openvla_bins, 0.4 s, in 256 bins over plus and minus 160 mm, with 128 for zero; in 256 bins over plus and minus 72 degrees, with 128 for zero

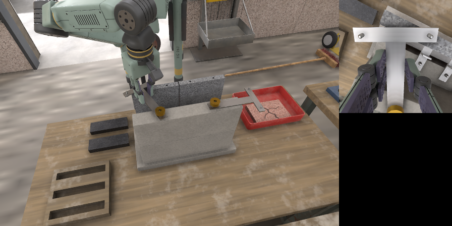R -76 -61 624, -2 60 80, 81 -45 37, 25. Base. Camera 711, -4 -66 -75

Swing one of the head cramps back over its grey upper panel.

145 122 133 129 147 150 0 128 128 128
